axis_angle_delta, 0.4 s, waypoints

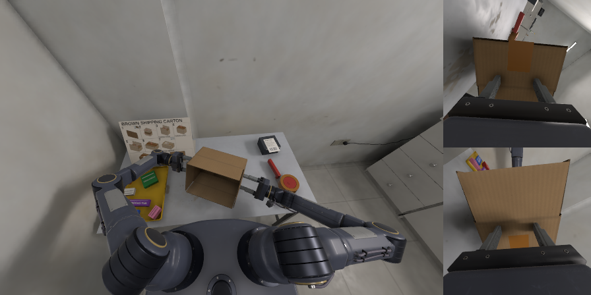R 374 -133 141, 44 90 -3, 39 -16 91, 69. L 482 138 141, -30 -95 -4, 39 -16 91, 71. Base. Camera 48 -3 867, 61 -2 -79, -4 -100 0

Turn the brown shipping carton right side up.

right position: -0.3 1.4 -0.6; rotation: 0.27 0.96 -0.12 26.8
left position: -0.5 0.6 -0.6; rotation: 0.45 0.88 0.13 26.1
base: 0.0 0.0 0.0
